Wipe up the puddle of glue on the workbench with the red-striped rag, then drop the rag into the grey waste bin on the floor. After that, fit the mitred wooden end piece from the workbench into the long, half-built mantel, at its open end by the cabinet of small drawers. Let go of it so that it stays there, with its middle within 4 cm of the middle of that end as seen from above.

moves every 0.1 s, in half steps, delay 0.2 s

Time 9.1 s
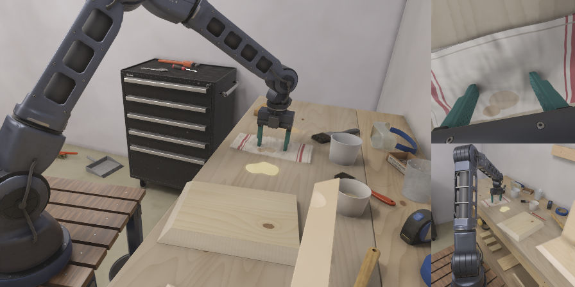C526 R548617486500600500594500466070e443497454

R500500500500500500490
R500500500500500500490
R500500500500500500490
hold
R500500500500500500490
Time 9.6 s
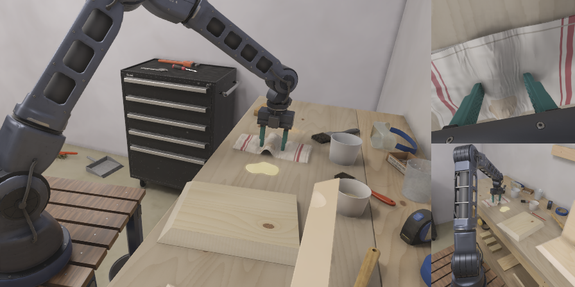C526 R548617486500600500594500466051e443497454

R500500500500500500490
R500500500500500500490
R500500500500500500490
R500500500500500500490
R500500500500500500490
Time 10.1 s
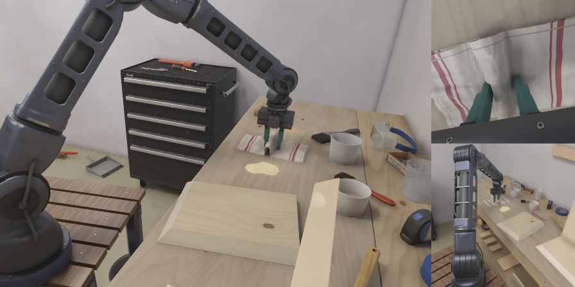C526 R548617486500600500594500466031e443497454

R500500500500500500490
R500500500500500500490
R500500500500500500495
R500500500500500500495
hold
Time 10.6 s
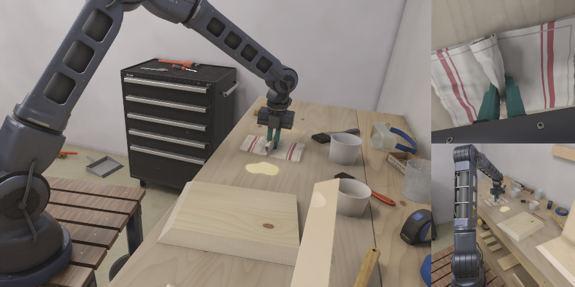C526 R548617486500600500594500466008e443497454

R498498501
R497484499
R494464496
R491430493
R487404488
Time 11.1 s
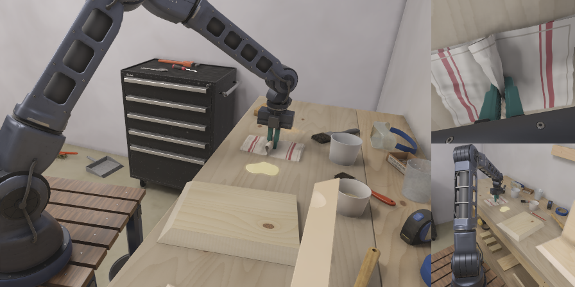C526 R547616486500600500594500466008e442496453

R479386482
R470386471
R451404454
R430430438
R416460427
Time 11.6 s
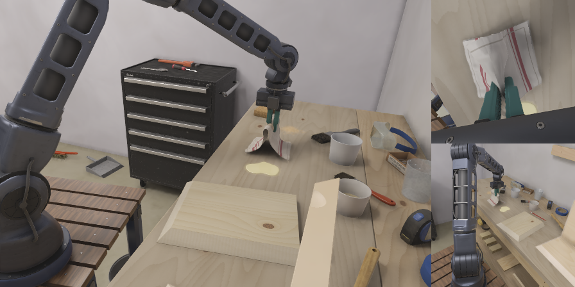C526 R543596483500600500594500466008e432487444

R407482421500498500500
R408494417
R412498422
R428498437
R447500455
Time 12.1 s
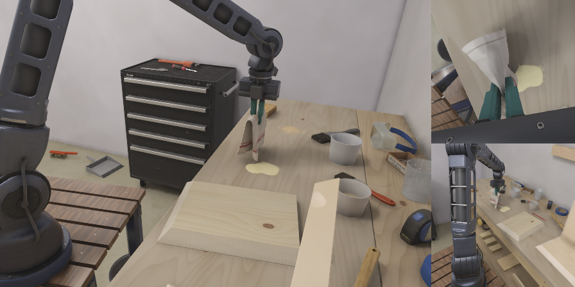C526 R526589467501600500594499467008e416477428

R472500476
R488500490
hold
hold
hold
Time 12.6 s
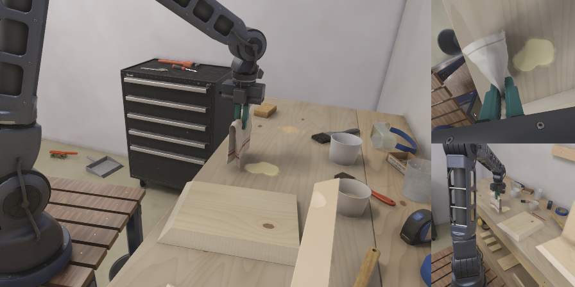C526 R517589460501600500594500467008e411474422

hold
hold
hold
hold
hold
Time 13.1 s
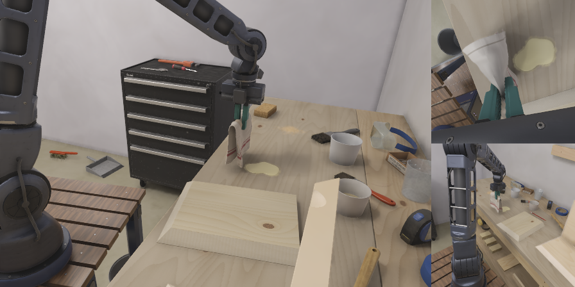C526 R517589460500600500594500467008e411475422

hold
hold
hold
hold
hold
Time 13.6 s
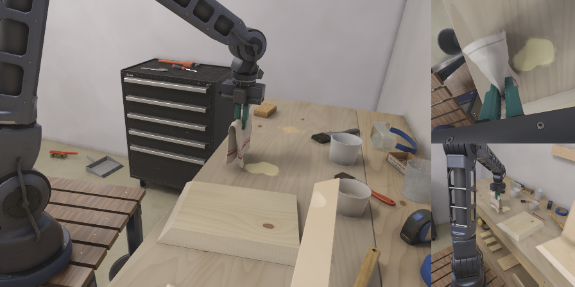C526 R517589460500600500594500467008e411475422

hold
hold
hold
hold
hold
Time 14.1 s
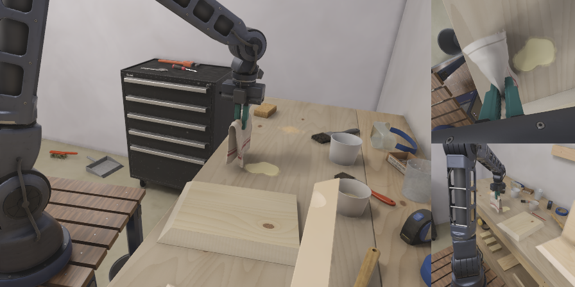C526 R517589460500600500594500467008e411475422

hold
hold
hold
R500512500499498503500
R504528499
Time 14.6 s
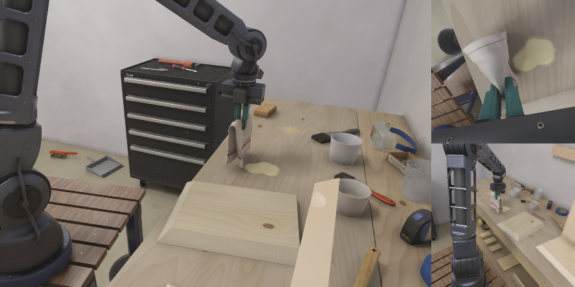C526 R517589460500600500594500467008e411475422

R513550495
R526564490
R536570487
R543570484
R545560483
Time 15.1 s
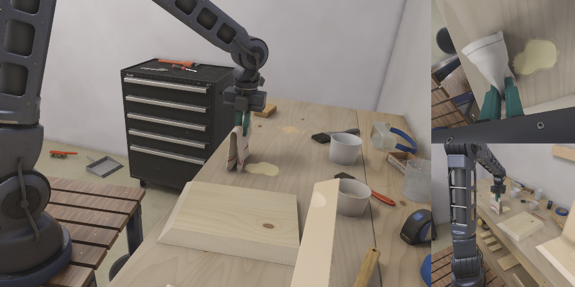C526 R520597459499600500595501468008e418477427

R547550483
R547542483
R547536483
R543534484
R539530486
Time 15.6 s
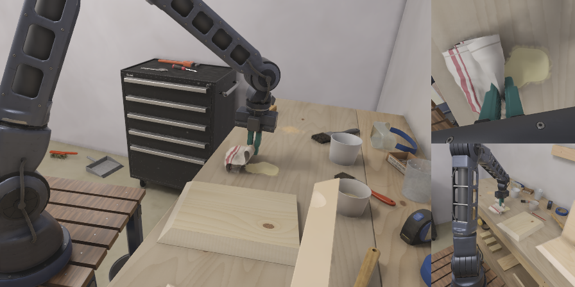C526 R530609455499600500595501468008e428482434

R539522486
R541510485e530518517
R541500485
R539490486
R534470489
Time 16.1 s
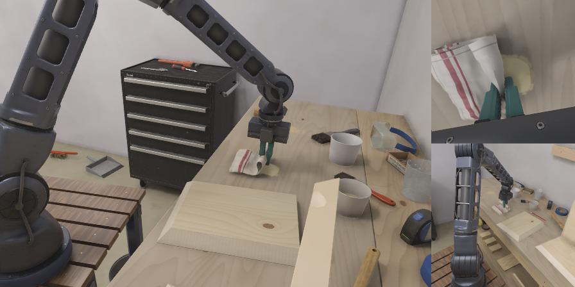C526 R538613452499600500595501468008e436486437

R526450490
R518428496
R513416495
R519412495
R532418488
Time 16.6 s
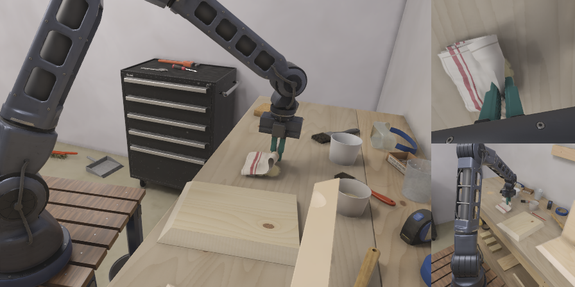C526 R544605450499600500595501468008e435485435

R564444477
R588474468
R581514470
R551542483
R508560497
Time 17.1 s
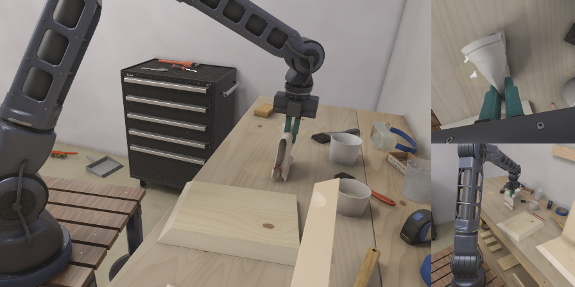C526 R556592446499600500595501468008e442488435

R479566508
R459560515
R453552517
R450542516
R450538516
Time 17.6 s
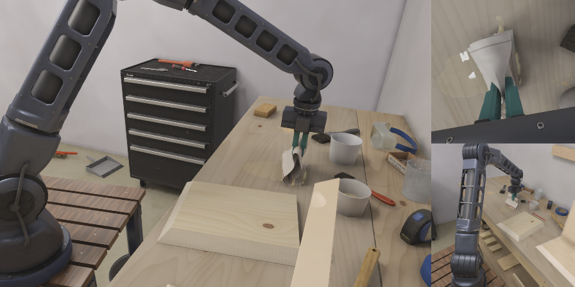C526 R556604446499600500595501468008e444490437

R455532517
R459530515
R460522513
R458516513
R456506514
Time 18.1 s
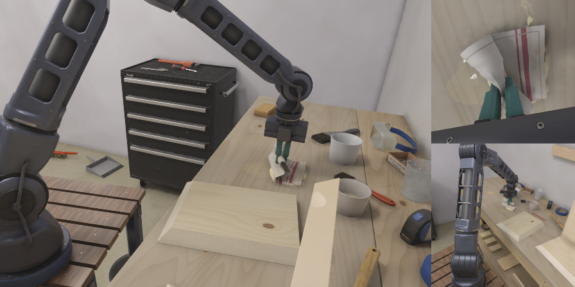C526 R546612450499600500595500468008e439488437

R457500516
R455490517
R455484517
R454472515
R456460514
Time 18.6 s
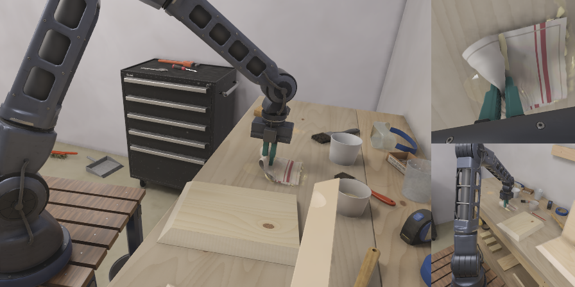C526 R537612453500600500595500468008e433485436

R459442515
R461426514
R461418516
R457420516
R442438521
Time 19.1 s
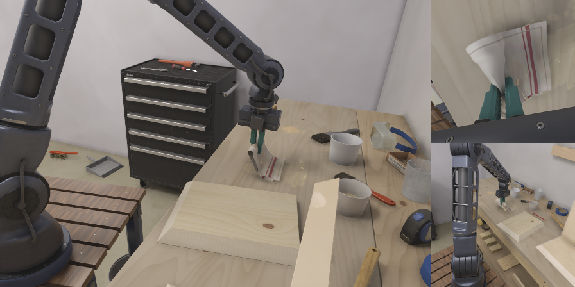C526 R528602456500600500595500468008e422479430

R426460525
R426480525
R443492519
R466498512
hold
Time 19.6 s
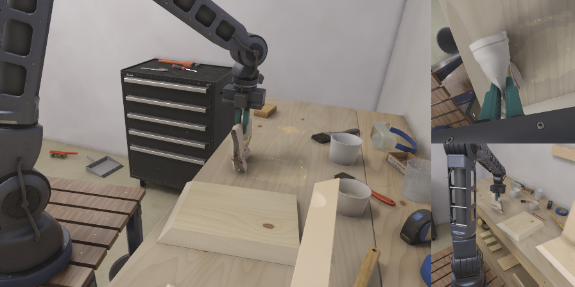C526 R515592460500600500595500468008e411474422

hold
hold
hold
hold
hold
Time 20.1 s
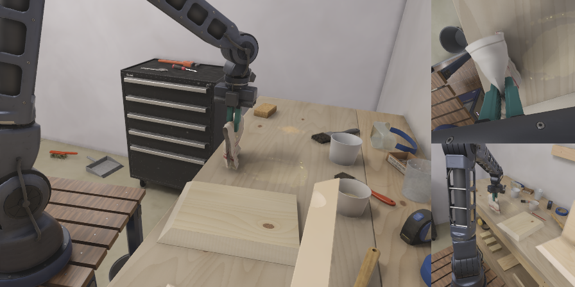C526 R512592461499600500595501468008e410474421

hold
hold
hold
hold
hold
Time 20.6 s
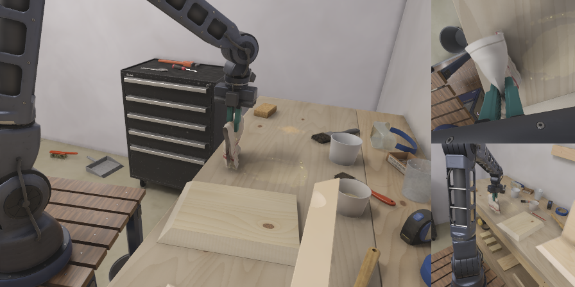C526 R512592461499600500595501468008e410474421

hold
hold
hold
hold
hold
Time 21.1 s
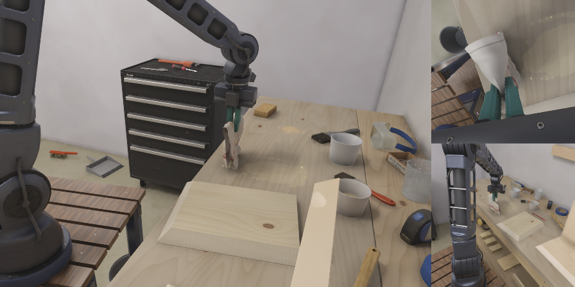C526 R512592461499600500595501468008e410474421

hold
hold
hold
hold
hold
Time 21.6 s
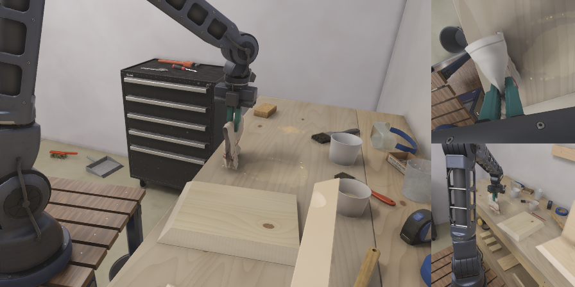C526 R512592461499600500595501468008e410474421

hold
hold
hold
hold
hold
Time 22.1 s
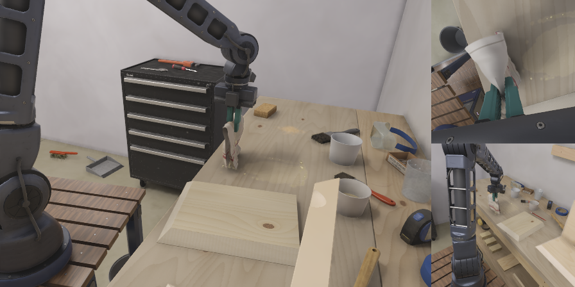C526 R512592461499600500595501468008e410474421

hold
hold
hold
hold
hold
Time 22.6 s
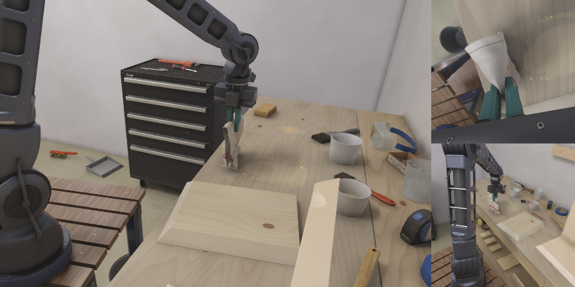C526 R512592461499600500595501468008e410474421

hold
hold
hold
hold
hold
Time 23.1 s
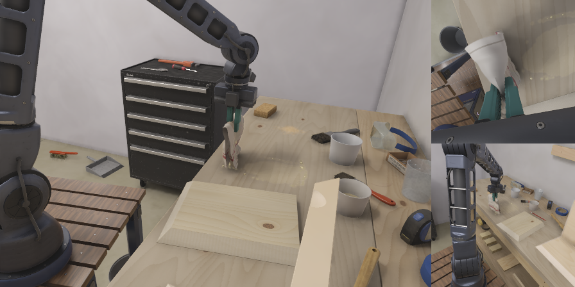C526 R512592461499600500595501468008e410474421

hold
hold
hold
hold
hold
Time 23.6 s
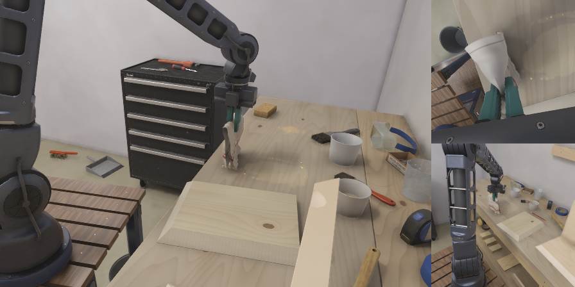C526 R512592461499600500595501468008e410474421

hold
hold
hold
hold
hold
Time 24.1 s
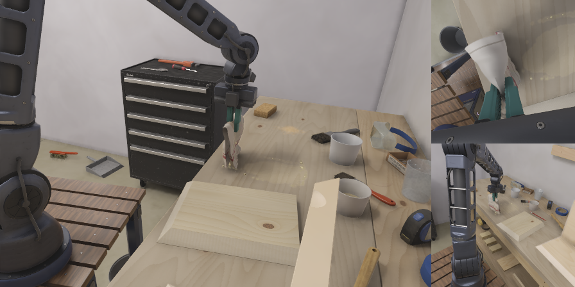C526 R512592461499600500595501468008e410474421

hold
R512500498
R530500495
R561500492
R590500488e557524550
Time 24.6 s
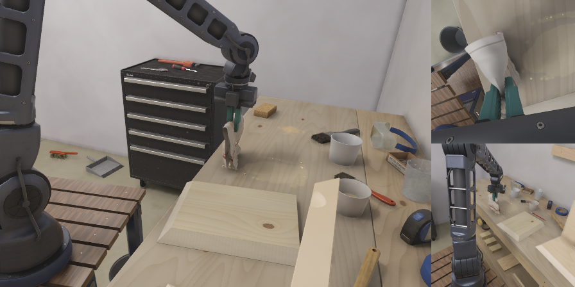C526 R513592461499600500595501468008e411474422

R616502485e575534560
R630502482
R637502479
R638502481
R638502481
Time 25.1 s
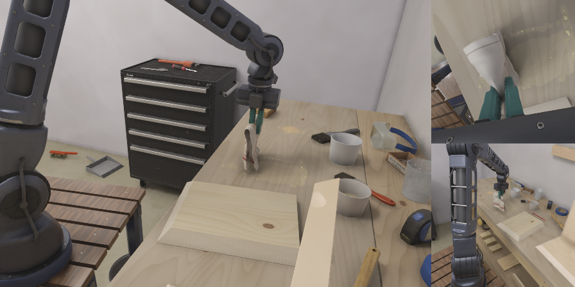C526 R534592458499600500595501468008e426481433

R638502481
R638502481
R632504481
R602520488
R564540496
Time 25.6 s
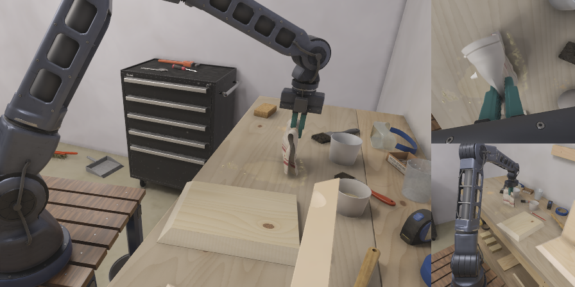C526 R563592455499600500595501468008e448494440

R517556506
R484564510
R464560513
R454552515
R452542515
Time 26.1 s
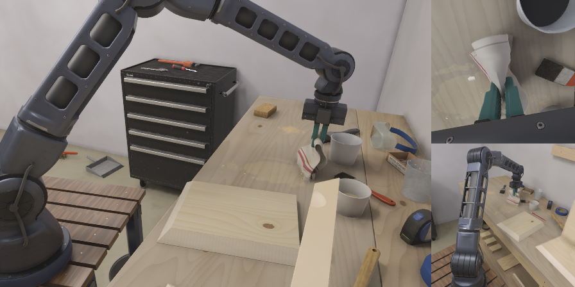C526 R572601455499600500595501468008e455499443

R449536519
R455532517
R459532515
R461526514
R461518514
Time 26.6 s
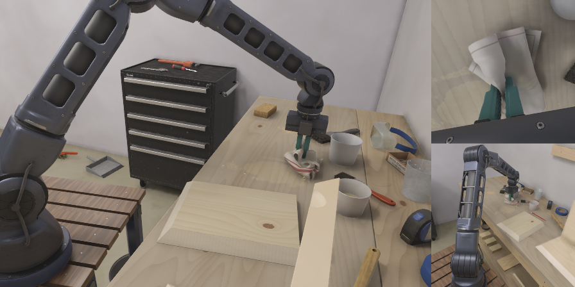C526 R562610458499600500595500468008e450496444

R458508513
R456502514
R455500517
R457498516
R457498516
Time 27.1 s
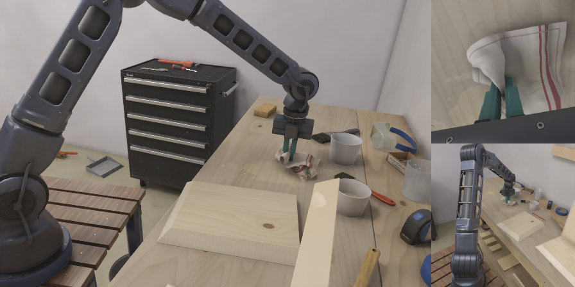C526 R553613461499600500595500468008e445493444

R457498516
R456498514
R456494514e465484502
R455488517e461482499
R455476517
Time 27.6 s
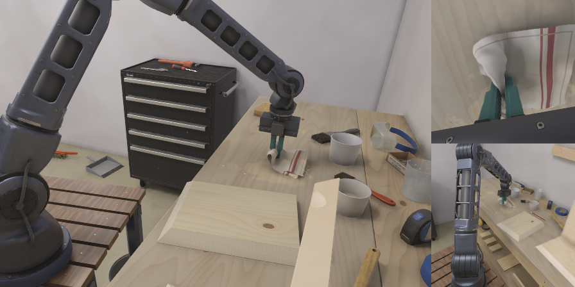C526 R544613464499600500595500468008e438490443

R456460514
R459448515
R462434514
R462424514
R459420515
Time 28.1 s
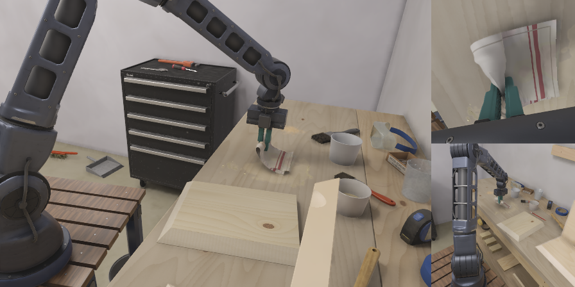C526 R535606467500600500595500468008e429485440

R449428519
R432450523
R419474528
R424490526
R441498519
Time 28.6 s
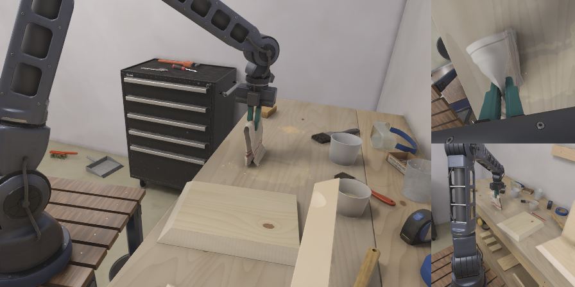C526 R524592471500600500595500468008e417478432

R466498512
R485500506
hold
hold
hold
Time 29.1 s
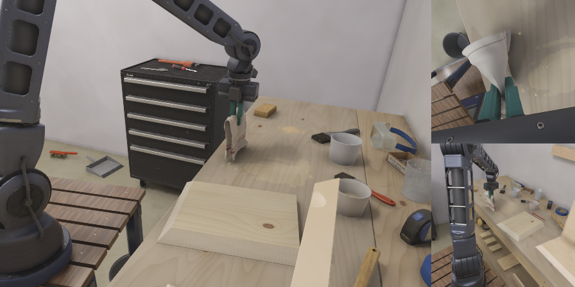C526 R515592474499600500595500468008e413477429

hold
hold
hold
hold
hold
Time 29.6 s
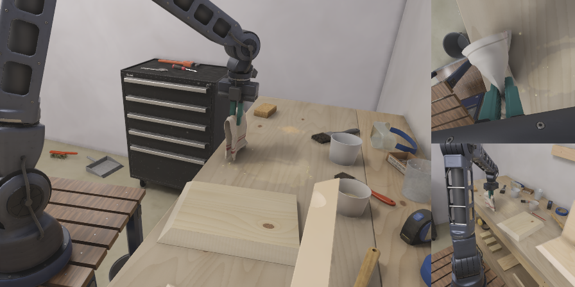C526 R515592474499600500595501468008e413477429

hold
hold
hold
hold
hold
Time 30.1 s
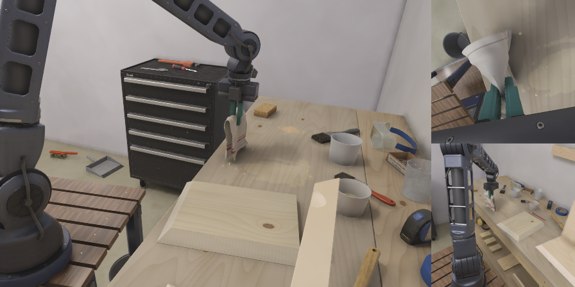C526 R515592474499600500595501468008e413477429

hold
hold
hold
hold
hold
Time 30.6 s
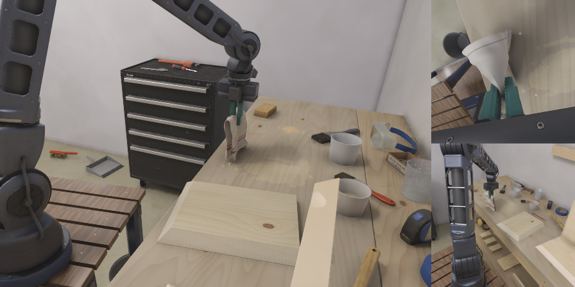C526 R515592474499600500595501468008e413477429

hold
hold
hold
hold
hold
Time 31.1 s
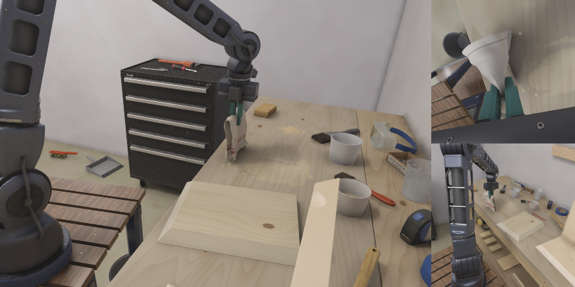C526 R515592474499600500595501468008e413477429

hold
hold
hold
R498500501
R487498505500496500500
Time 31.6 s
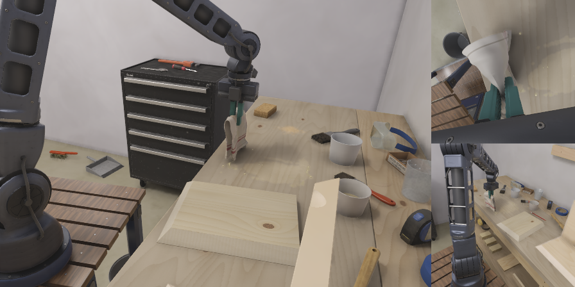C526 R515592474499600500595501468008e413477429

R473498512500492500500
R443496525500482500500
R418496537500474500500
R393496546500466500500
R381494552500462500500
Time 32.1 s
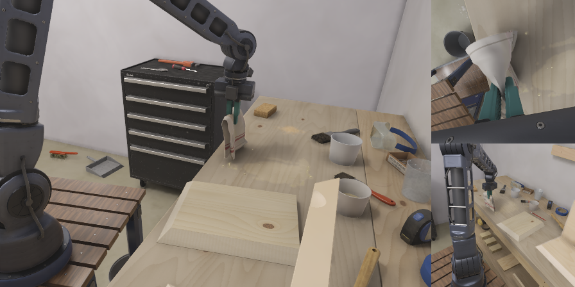C526 R509591477499600500596501473008e409475426

R373494555500460500500
R371494556500460500500
R371494556500460500500
R371494556501460502500
R371494556501460502500
